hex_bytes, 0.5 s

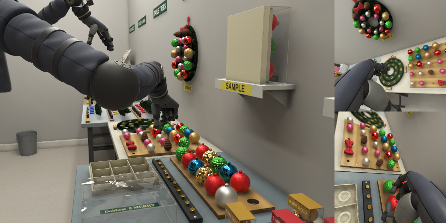R -20 233 961, 0 100 0, 37 0 93, 10, tips 18 29 106, 18 65 107, 6 43 74, -10 40 66, -21 39 59. L -292 -51 1285, 0 100 0, -73 0 -69, 96, tips 15 12 123, 21 -106 124, 4 -106 125, -13 -107 122, -28 -104 102. Base. Camera 377, 0 18 98, 100 0 0

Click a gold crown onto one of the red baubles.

7BC80ECA180680481AE398008008008008008008008008008008008008008008008008008008008008000008008008008008008008008008008008008008008008007FF8007FD
